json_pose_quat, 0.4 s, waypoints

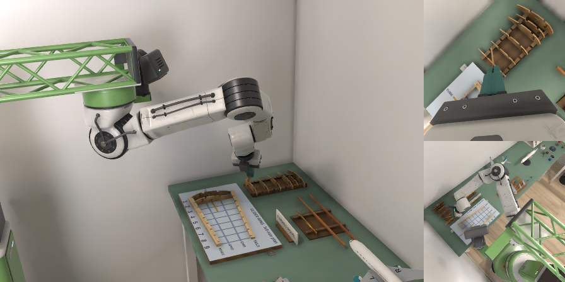R 798 175 97, 31 43 -85, 82 -58 0, 2. Base. Camera 282 -1172 841, 25 89 -39, 96 -29 -5
{"arm": {"position": [0.798, 0.175, 0.097], "rotation": [0.126, -0.853, -0.442, -0.248], "gripper": 0.002}, "base": [0.000, 0.000, 0.000]}

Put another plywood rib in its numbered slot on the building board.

{"arm": {"position": [0.734, 0.140, 0.091], "rotation": [0.076, -0.923, -0.253, -0.279], "gripper": 0.000}}
